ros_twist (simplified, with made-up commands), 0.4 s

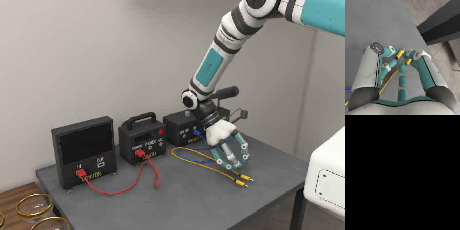R 497 -162 56, -64 -18 -75, -3 98 -20, 39, tips 0 -31 146, 14 -4 146, 17 24 147, -13 19 147, -22 -7 147. Base. Camera 34 603 573, 66 -65 -38, -70 -71 1

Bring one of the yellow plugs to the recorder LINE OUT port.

twist: {linear: {x: -0.047, y: -0.015, z: -0.065}, angular: {x: 0.00, y: 0.00, z: -0.06}}
gripper: {position: 0.039}
thumb: {thumb_x: 0.000, thumb_y: 0.000, thumb_z: 0.000}
index: {index_x: 0.000, index_y: 0.000, index_z: 0.000}
middle: {middle_x: 0.000, middle_y: 0.000, middle_z: 0.000}
ring: {ring_x: 0.000, ring_y: 0.000, ring_z: 0.000}
little: {little_x: 0.000, little_y: 0.000, little_z: 0.000}
cmd_vel: {linear: {x: 0.000, y: 0.000}, angular: {z: 0.000}}
